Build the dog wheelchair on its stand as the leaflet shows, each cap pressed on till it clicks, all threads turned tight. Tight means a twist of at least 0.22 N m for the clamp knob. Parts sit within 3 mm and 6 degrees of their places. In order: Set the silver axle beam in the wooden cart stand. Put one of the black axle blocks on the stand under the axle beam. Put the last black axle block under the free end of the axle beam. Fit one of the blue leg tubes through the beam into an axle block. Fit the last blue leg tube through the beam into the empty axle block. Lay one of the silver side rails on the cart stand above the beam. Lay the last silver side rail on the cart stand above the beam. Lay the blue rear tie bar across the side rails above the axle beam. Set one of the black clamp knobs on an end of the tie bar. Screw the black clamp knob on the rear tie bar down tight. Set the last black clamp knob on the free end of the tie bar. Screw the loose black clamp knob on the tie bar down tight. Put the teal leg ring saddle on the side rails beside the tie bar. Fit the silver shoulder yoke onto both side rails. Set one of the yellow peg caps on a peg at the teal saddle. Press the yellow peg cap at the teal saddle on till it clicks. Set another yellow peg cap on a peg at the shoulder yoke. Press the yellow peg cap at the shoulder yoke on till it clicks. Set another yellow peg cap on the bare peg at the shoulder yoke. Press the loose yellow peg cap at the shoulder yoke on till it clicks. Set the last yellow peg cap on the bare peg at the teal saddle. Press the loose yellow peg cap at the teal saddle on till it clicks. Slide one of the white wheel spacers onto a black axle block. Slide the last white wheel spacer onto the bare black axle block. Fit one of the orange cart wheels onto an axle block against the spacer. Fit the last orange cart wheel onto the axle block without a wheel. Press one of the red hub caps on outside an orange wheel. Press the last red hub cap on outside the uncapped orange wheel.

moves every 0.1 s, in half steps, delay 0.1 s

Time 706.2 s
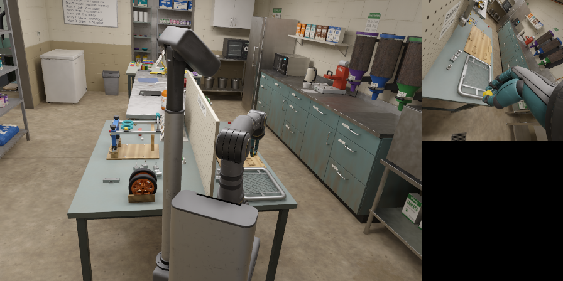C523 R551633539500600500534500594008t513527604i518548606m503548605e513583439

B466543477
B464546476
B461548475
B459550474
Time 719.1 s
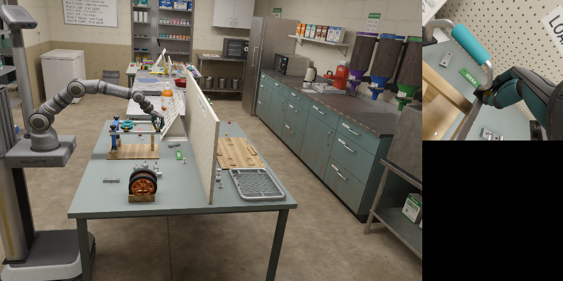C523 R435659665501600498599500517008t513527604i518548606m504548606e333603642

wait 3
R501500497
Rt501506498i499495498m500498499
Rt500501500i500499500m500499500
Rt500499500i500501500m500501500
Rt500499500i500502500m500502500
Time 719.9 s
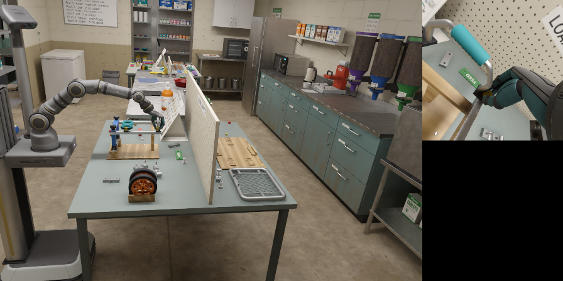C523 R435659665501600498599500517010t513526604i518549606m504548606e333603642

Rt500498500i500502500m500503500
R500500500t500498500i500503500m500503500
Rt500493500i500510500m500510500
hold
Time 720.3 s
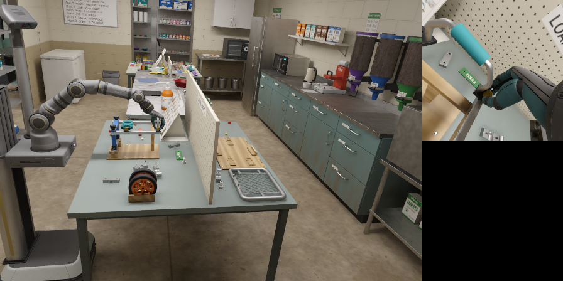C523 R435659665501600498599500517014t513524604i518551606m504551606e333603642

Rt500497500i500506500
Rt500499500
hold
hold
R499494498
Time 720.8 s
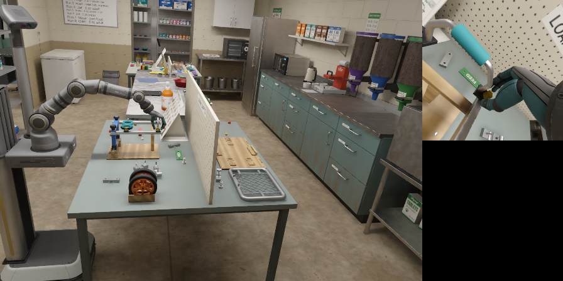C523 R435659665501600498599500517028t513519604i518560606m504560606e333603642

R499480498
R506472498
R516472498503500501500
R527480497
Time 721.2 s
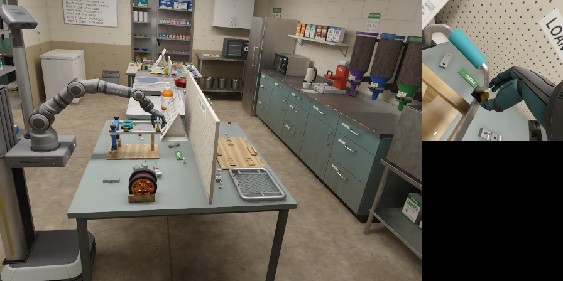C523 R436656665501600499599500517028t513519604i518560606m504560606e333603642

R536490498
R532496498503500501500
R521500498
hold
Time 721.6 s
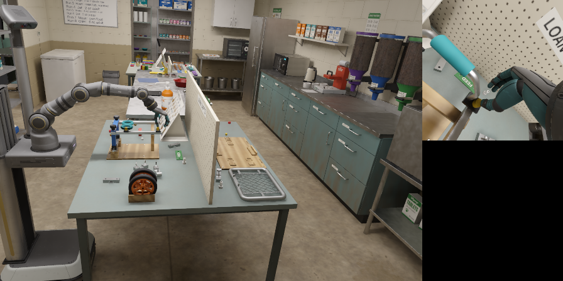C523 R441655665500600500599500517028t513519604i518560606m504560606e338609642

hold
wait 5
R500502500
R500504500
R500506500
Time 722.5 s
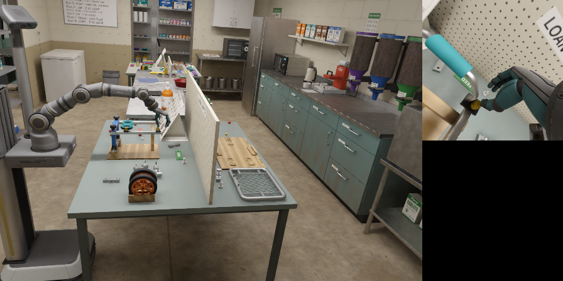C523 R441655665500600500599500517028t513519604i518560606m504560606e339610642

R500508500
R499508498
R499510498
R499512498i500500499
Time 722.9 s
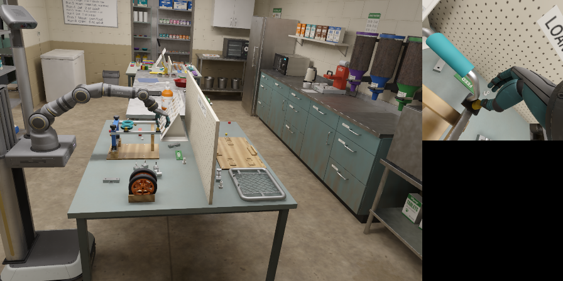C523 R441656665500600500599500517028t513519604i518560606m504560606e339610642

R502514499
R502518499
R502520499
R502522499
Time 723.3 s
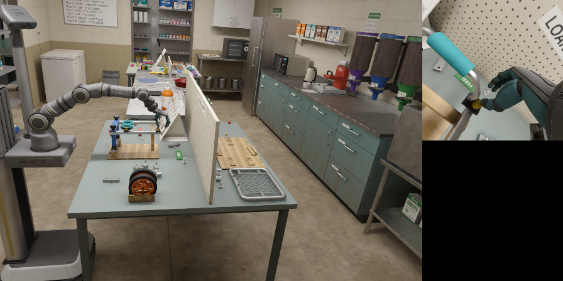C523 R441656665500600500599500517027t513520604i518560605m504560606e339610642

R502524499
R504526498t500498501
R504530498
R504532500t499497501
R504536500t499496502
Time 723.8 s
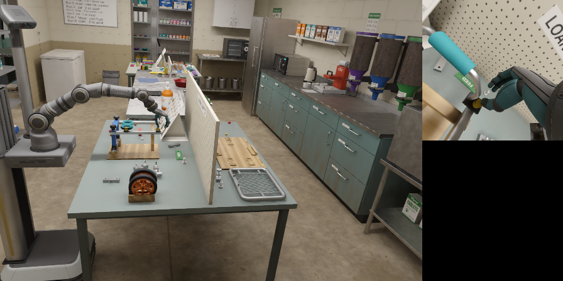C523 R440656665500600501599500517026t513521604i518560605m504560606e339610642

R506538500
R506542500t500495502
R506504500
Rt500494501
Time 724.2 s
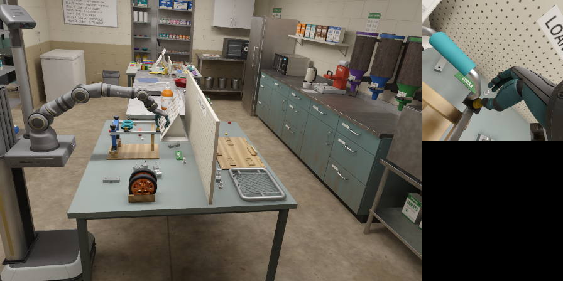C523 R440656665500600501599500517025t513522604i518560605m504560606e339610642

Rt499493501
R502504499t499494501
hold
hold
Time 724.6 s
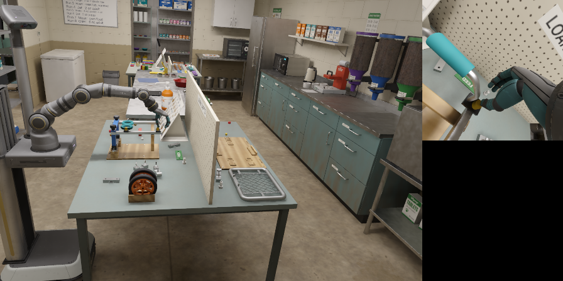C523 R441656665499600500599501517028t513519605i518560605m504560606e339610642

R499502498t500495500
R499498498
R499494498
R501490497
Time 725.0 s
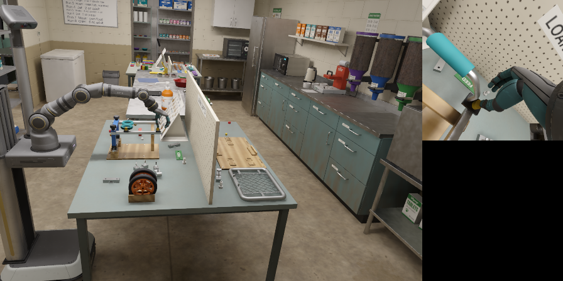C523 R441656665499600500599501517032t512515605i518560605m504560606e339610642

Rt500502500
Rt500504500
R500498500
hold
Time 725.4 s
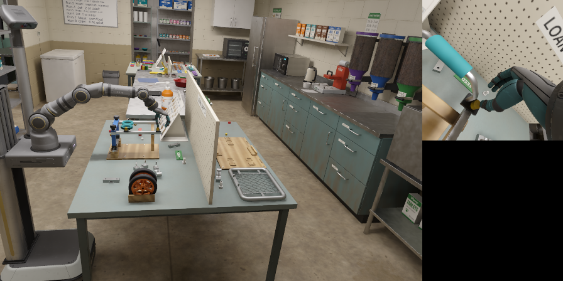C523 R441655665500600500599500517029t513518605i518560605m504560606e339610642

hold
hold
R499476498t500504500i500499501m500497500
R494452496t500506499i500499500m500498499
R478426494t501519495i499490498m500494498
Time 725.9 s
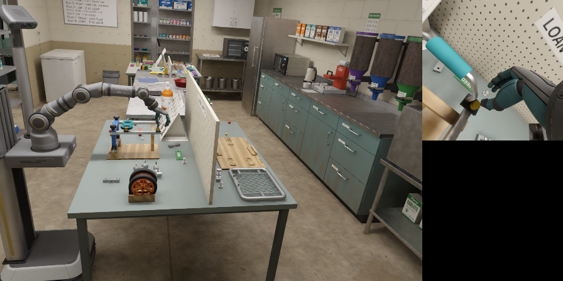C523 R441652665500600500599500517024t513521605i518559605m504558605e339610642

R455418491t500504499i500497500m500498500
R419428482500504500500t500496501m500500501
R387448473
R363468468500506500500
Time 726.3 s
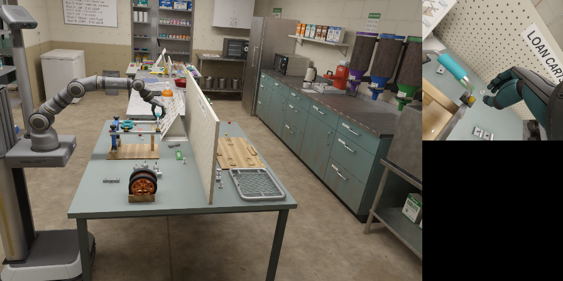C523 R430640663500600500599500516019t513524604i518556605m504556605e328597640

R354480465500506500500
R352486466500506500500
R351488464501506502500
R352490466499506503500
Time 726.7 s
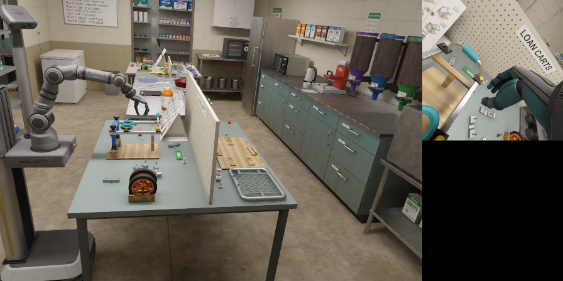C523 R406637657501600500599499512021t513523605i518556605m504556606e303584636

R354490467499506503500
R364490470499506503500
R378490473
R409492479501504502500
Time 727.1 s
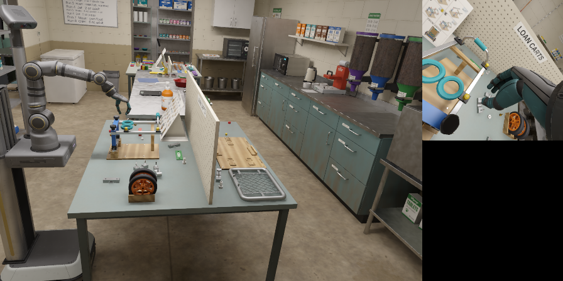C523 R383635652501600500600499509021t513523605i518556605m504556606e280582633

R437496485
R466498492
hold
hold
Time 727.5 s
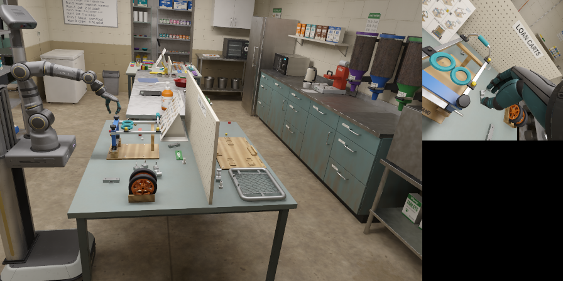C523 R375634650501600501600499508021t513523605i518556605m504556606e272583632

hold
hold
B500499500
B499495501
B498489503
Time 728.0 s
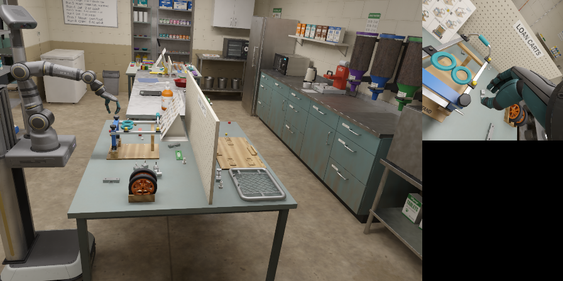C523 R375634650501600500600499508021t513523605i518556605m504556606e272583632

B496483504
B495477505
B494471506
B493466508
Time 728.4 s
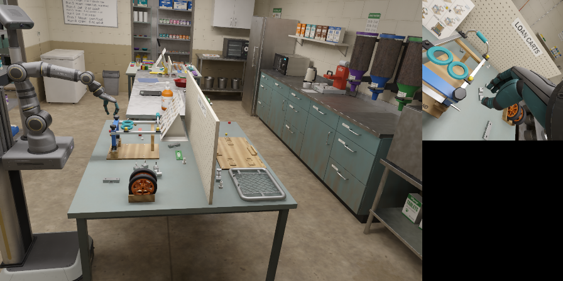C523 R374634643501600500600499509021t513523605i518556605m504556606e271583625

B492461509
B491455510
B491450511
B490446512
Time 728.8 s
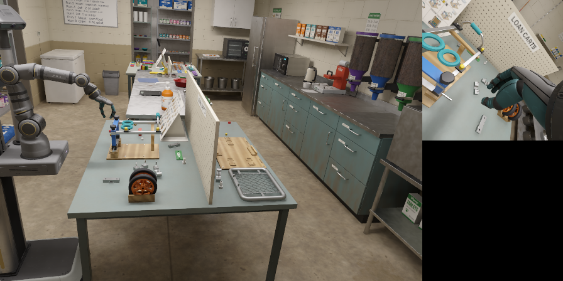C523 R374634629500600500599499512021t513523605i518556605m504556606e271583609

B489443513
B488439514
B487435515
R503500497 B487432516
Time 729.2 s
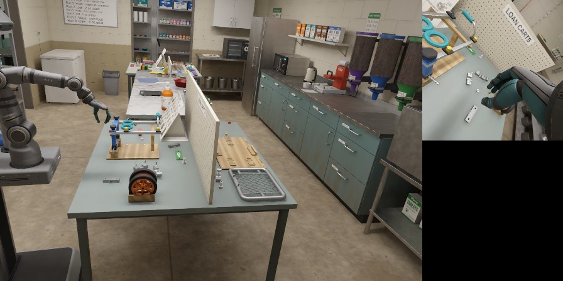C523 R373634605500600500599499516021t513523605i518556605m504556606e272583578

B486430516
B486428516
B486426517
B486425517
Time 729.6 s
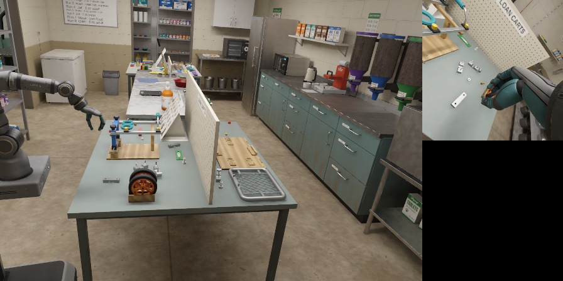C523 R374634579501600500598499521021t513523605i518556605m504556606e274583547

B485425517
B485425517
B486425517
B486425517
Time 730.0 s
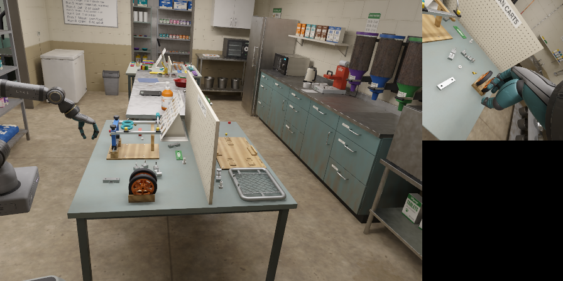C523 R375634555500600500597499525021t513523605i518556605m504556606e276583524

B486427517
B486429516
B486431515
B487433515
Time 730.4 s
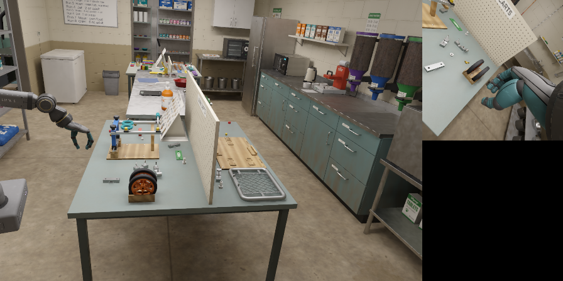C523 R379634529500600501595499530021t513523605i518556605m504556606e281583493

B488437515
B489441514
B489444513
B490448511
